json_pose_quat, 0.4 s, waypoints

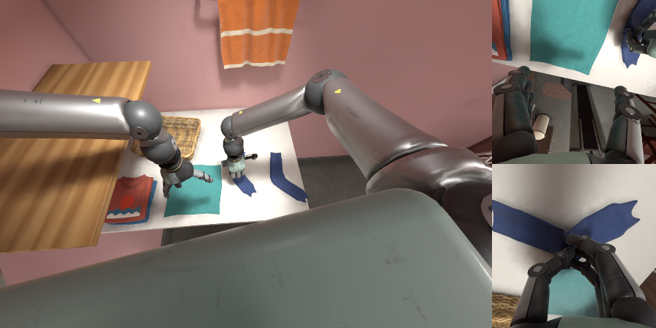R 481 -57 51, 0 0 -100, -100 -8 0, 0, tips 0 -8 146, 23 -2 145, 0 10 149, -23 -1 145. L 391 127 229, 0 0 -100, 0 -100 0, 126, tips 0 76 145, 23 -74 147, 0 -74 147, -23 -74 147. Base. Camera 119 -15 798, 47 -11 -88, -24 -97 0
{"right": {"position": [0.481, -0.057, 0.051], "rotation": [0.001, 0.736, -0.677, 0.000], "gripper": 0.000, "thumb": [0.000, -0.008, 0.146], "index": [0.023, -0.002, 0.145], "middle": [0.000, 0.010, 0.149], "ring": [-0.023, -0.001, 0.145]}, "left": {"position": [0.391, 0.127, 0.229], "rotation": [0.000, 1.000, 0.000, -0.001], "gripper": 0.126, "thumb": [0.000, 0.076, 0.145], "index": [0.023, -0.074, 0.147], "middle": [0.000, -0.074, 0.147], "ring": [-0.023, -0.074, 0.147]}, "base": [0.000, 0.000, 0.000]}

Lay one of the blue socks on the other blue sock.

{"right": {"position": [0.485, -0.056, 0.060], "rotation": [0.001, 0.739, -0.674, -0.003], "thumb": [0.000, 0.004, 0.140], "index": [0.023, -0.003, 0.144], "middle": [0.000, -0.001, 0.144], "ring": [-0.023, -0.002, 0.144]}}
